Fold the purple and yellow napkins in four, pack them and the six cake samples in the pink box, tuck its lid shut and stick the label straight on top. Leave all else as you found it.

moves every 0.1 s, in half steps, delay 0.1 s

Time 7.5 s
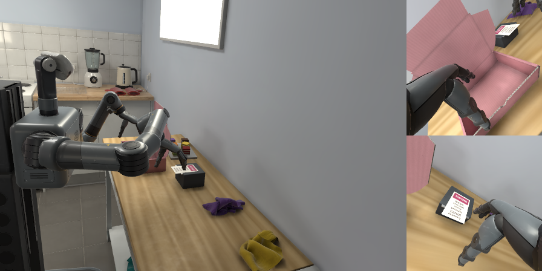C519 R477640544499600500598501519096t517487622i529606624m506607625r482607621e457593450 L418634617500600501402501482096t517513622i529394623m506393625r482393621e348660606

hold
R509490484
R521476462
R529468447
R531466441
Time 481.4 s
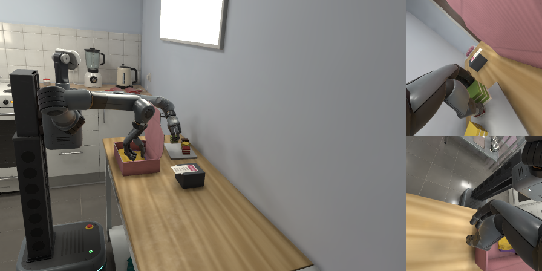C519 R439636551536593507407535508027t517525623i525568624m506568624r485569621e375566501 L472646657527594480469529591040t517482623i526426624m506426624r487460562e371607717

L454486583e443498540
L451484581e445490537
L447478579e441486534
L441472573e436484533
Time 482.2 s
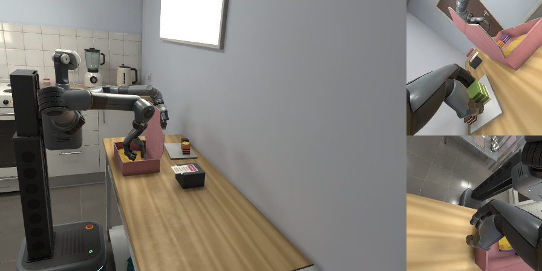C519 R439636551536593507407535508027t517525623i525568624m506568624r485569621e375567501 L447637690527594479469529591040t517482623i526427624m506426624r487460562e343602733

L411478528497494509500
L406482514496494512500e417464505
L408478499496496512500e418450497
L411478478497496509500
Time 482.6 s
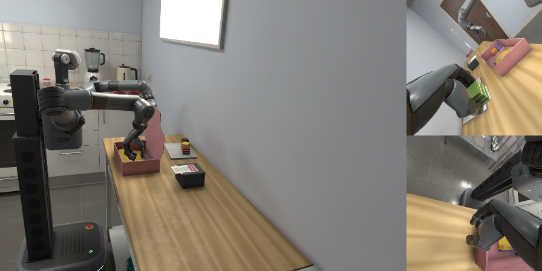C519 R439636551536593507407535508027t517525623i525568624m506568624r485569621e375567501 L428632697523595478464529589040t516482623i526427624m506426624r487459561e324595736

L417476462497496507500
L428476442
L444476427
L465478415
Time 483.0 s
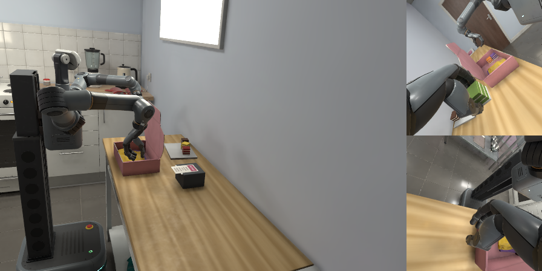C519 R439636551536593507407535508027t517525623i525568624m506568624r485569621e375567501 L410627689519595477460529587040t516482623i526427624m506426624r487459561e308585733

L485482409
L505486406
L519492406
L526498406t501497500i500502500m500502500
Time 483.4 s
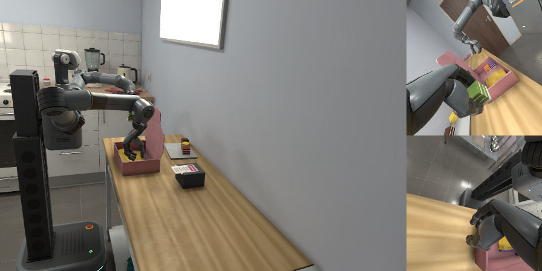C519 R439636551536593507407535508027t517525623i525568624m506568624r485569621e375567501 L406623669519596477460529587040t516482623i526427624m506426624r487459561e308583732

L529502406e583524512
L529506406e590520505
L526510406e590514498
L527516407
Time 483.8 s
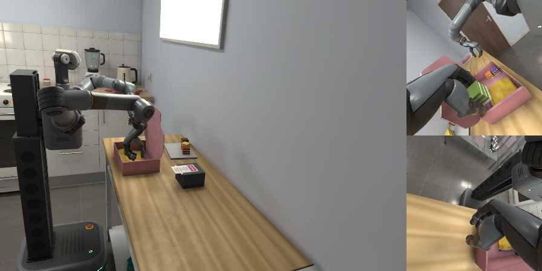C519 R439636551536593507407535508027t517525623i525568624m506568624r485569621e375567501 L412624649518596477460528587039t516482623i526427625m506426624r487459561e325589735

L531518410
L538522412499498496500
L543526413502498492500
L547530418503496491500
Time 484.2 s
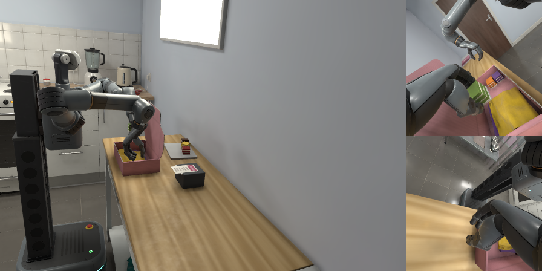C519 R439636551536593507407535508027t517525623i525568624m506568624r485569621e375567501 L419628629519596478460528587039t516482623i526427625m506426624r487459561e346592731

L551534425503496491500
L553540431503496491500
L551546440503496491500
L546550450502496492500
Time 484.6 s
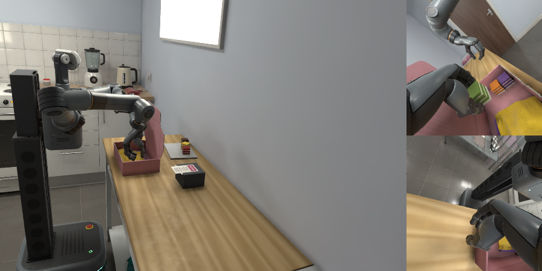C519 R439636551536593507407535508027t517525623i525568624m506568624r485569621e375567501 L429635612525595481460528587039t516482623i526427625m506426624r487459561e366599721

L541550461501498494500
L535548470
L529542476
L522534483
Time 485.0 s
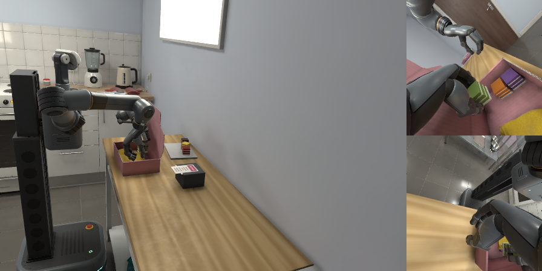C519 R439636551536593507407535508027t517525623i525568624m506568624r485569621e375567501 L438645603529594483460528587039t516482623i526427625m506426624r487459561e375608712

L516524487
L509512492
hold
hold
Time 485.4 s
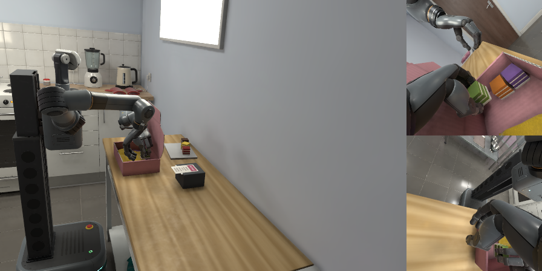C519 R439636551536593507407535508027t517525623i525568624m506568624r485569621e375567501 L442651600529594483460528587039t516482623i526427625m506426624r487459561e378612708

hold
L503510501
L506522498e501510497
L507532496e503514493
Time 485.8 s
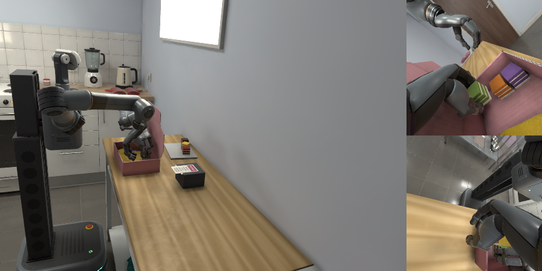C519 R439636551536593507407535508027t517525623i525568624m506568624r485569621e375567501 L442653600529594483460528587039t516482623i526427625m506426624r487459561e378613708

L507536496
L505534497
L501532497
L501526497
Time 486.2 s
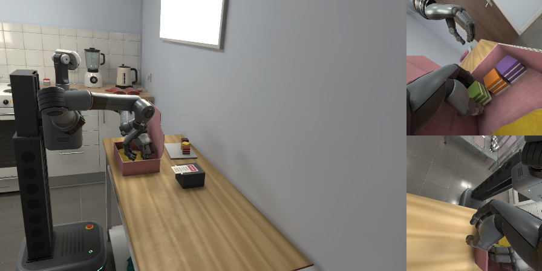C519 R439636551536593507407535508027t517525623i525568624m506568624r485569621e375567501 L443660599529594483460528587039t516482623i526427625m506426624r487459561e378616706

L502520499
L500514500
L499510498
hold
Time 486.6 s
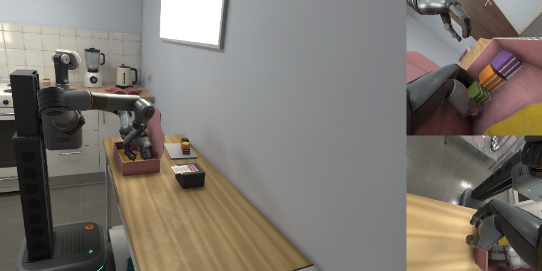C519 R439636551536593507407535508027t517525623i525568624m506568624r485569621e375567501 L444665599529594483460528587039t516482623i526427625m506426624r487459561e378620706

L500502500
hold
hold
L498500504t500498500m500501500
